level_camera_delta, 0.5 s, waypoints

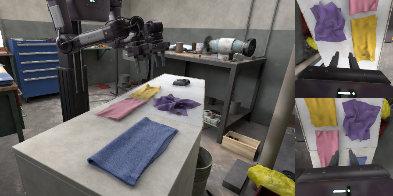R -15 176 873, 19 98 -10, 92 -21 -34, 31. L 84 175 1059, 20 97 -10, -79 22 57, 30. Base. Camera 1160, 1 34 94, 100 -4 0

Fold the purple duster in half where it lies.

R504573501500497501500 L503574497500498501500 B500500500
